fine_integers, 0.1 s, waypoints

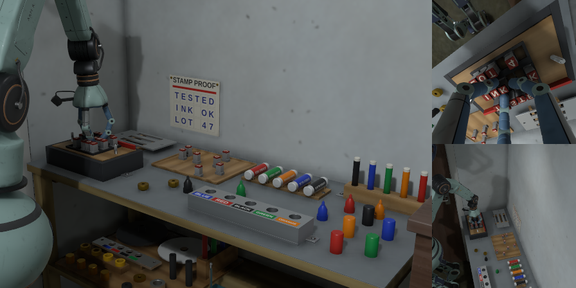R 323 226 86, 3 -5 -100, 78 63 -1, 24, tips 0 -19 147, 15 9 146, -20 12 146. Base. Camera -409 -1071 517, 65 70 -29, 74 -68 1
32277,22583,8600,13296,27937,-486,2435,0,-1930,14665,1536,907,14603,-1986,1236,14642,0,0,0

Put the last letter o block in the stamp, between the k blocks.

32277,22583,9050,13471,27843,-613,2410,0,-1915,14666,1495,906,14615,-1984,1232,14662,-38,4,1
